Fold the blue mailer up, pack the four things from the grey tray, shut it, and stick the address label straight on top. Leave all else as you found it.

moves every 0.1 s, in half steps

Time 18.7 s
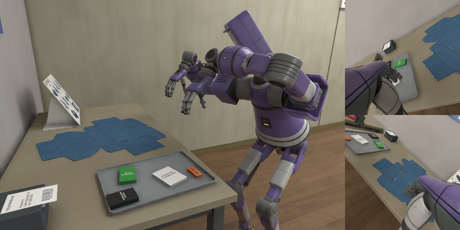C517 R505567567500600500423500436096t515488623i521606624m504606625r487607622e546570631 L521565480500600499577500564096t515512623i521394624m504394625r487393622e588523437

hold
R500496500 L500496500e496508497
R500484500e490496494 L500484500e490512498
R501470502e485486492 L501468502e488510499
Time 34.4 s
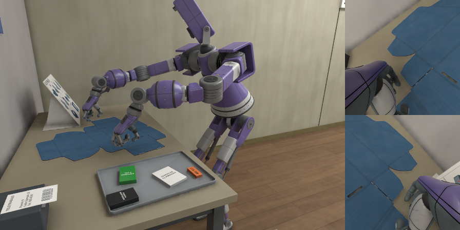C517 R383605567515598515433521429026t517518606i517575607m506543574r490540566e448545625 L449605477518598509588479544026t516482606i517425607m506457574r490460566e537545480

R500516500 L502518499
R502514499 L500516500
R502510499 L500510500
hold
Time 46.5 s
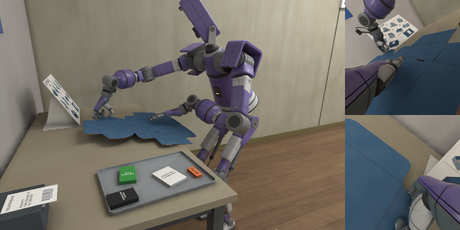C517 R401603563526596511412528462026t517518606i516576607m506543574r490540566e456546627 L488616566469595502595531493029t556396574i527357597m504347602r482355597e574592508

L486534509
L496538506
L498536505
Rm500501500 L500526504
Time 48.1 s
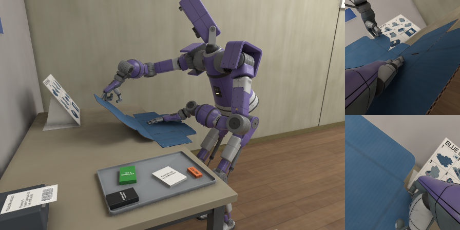C517 R413579568503600502408504461027t517518606i516577608m506543574r490540566e458540648 L484623568463593502593537497030t556396574i527356596m504345601r483355597e577595512

R575442531491494518500i501494498e522474569 Li500503503m502507508r500505505
R573452532492488515500 Lm502508508
R566462533497478508500i501493498 Li500503503
R559472532500466500500
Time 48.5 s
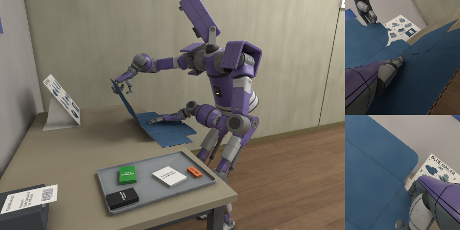C517 R425569574492600496410491457027t517518606i516578608m506543574r490540566e463535662 L484623569463593501593537497030t556396574i527357597m504346601r483355598e577595512

R555478532501460497500m499501501 L502514499499500489500
R556484533501460497500i501493497 Li499502503
R555490532501460497500
R555494532501460497500i501494498m500501502
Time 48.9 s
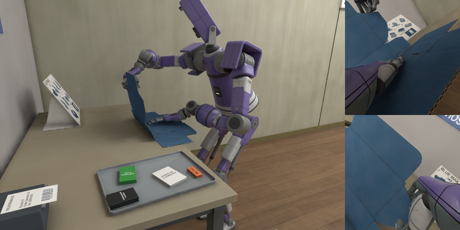C517 R437564581492600494425491435026t517518606i516575607m506543573r490540566e471529675 L484623569463593501593537497030t556396574i527357597m505346601r483356598e577595512

R552500531501460497500m500501503 Li499503503m502507508
R550504531501460497500 Li499504503
R547508529501460497500 Li499503503r500503504
R542510529499460498500i500497500 Li499502502
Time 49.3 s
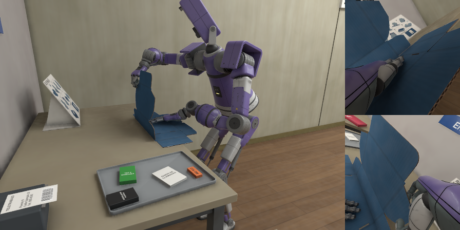C517 R449563587495600493448491415025t517518606i517572606m506543574r490540566e480524685 L484623569463593501593537497029t556396574i527357597m505346602r483355598e577595512

R538514524496460500500i500499500m501501502
R533518522492462502500i500500501 Lr500503503
R530522521489462501500i499501501 Lr500504504
R527522520489462501500i499502501 Lr499503503
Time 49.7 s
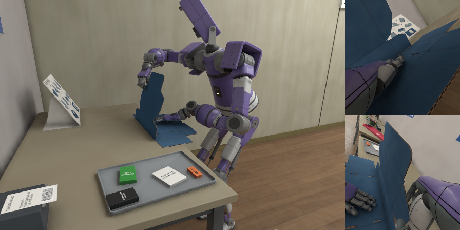C517 R457566592496599487474487404025t517518606i517572607m507544576r490540566e489518691 L484623569463593501593537497030t556396574i527357597m505346601r483355598e577595512

R526524518489462501500m500499499
R528528518487464502500i499502500e520502510 Lm501508508
R533534518486464502500
R538542520485466501500
